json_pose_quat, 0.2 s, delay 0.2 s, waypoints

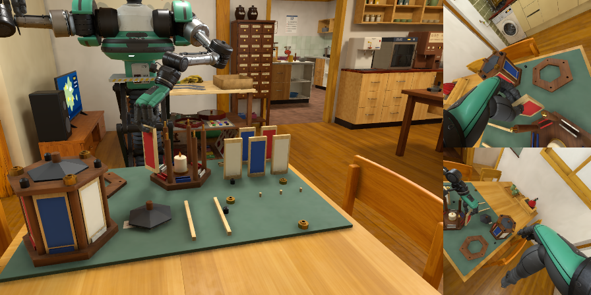R 444 -303 558, 0 1 -100, 94 35 1, 96, tips 15 -12 123, 21 106 124, 4 106 125, -13 107 122, -28 104 102. L 561 29 219, -4 1 -100, -52 85 3, 7, tips 16 -39 124, 21 -61 124, 4 -61 122, -10 -40 66, -21 -39 60. Base. Camera 1469 52 468, -92 21 -34, 23 97 0
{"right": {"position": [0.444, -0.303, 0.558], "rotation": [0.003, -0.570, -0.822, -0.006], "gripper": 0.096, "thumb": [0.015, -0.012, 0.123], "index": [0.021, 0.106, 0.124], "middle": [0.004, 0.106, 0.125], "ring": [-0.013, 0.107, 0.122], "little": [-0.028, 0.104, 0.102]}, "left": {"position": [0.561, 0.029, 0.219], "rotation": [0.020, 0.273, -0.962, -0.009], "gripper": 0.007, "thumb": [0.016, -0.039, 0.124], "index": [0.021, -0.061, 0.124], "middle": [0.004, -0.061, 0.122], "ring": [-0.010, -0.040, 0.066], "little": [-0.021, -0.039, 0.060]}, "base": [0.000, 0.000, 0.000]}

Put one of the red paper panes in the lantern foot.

{"right": {"position": [0.443, -0.303, 0.559], "rotation": [0.003, -0.573, -0.819, -0.006]}, "left": {"position": [0.558, 0.036, 0.197], "rotation": [0.018, 0.263, -0.965, -0.008], "gripper": 0.000, "thumb": [0.016, -0.053, 0.119], "index": [0.021, -0.055, 0.122], "middle": [0.004, -0.056, 0.120], "ring": [-0.010, -0.041, 0.066], "little": [-0.021, -0.039, 0.059]}}
